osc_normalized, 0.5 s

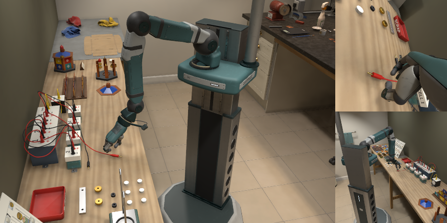R 474 -229 33, -4 -30 -95, 99 -12 0, 10, tips 17 29 107, 18 64 108, 6 43 74. Base. Camera 1353 645 947, -72 -47 -50, -55 83 1

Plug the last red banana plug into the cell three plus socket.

[-0.001, 0.005, -0.017, -0.004, 0.003, 0.005, 0.79, 0.000, 0.000, 0.000, 0.000, 0.000, 0.000, 0.000, 0.000, 0.000, 0.000, 0.000, 0.000]
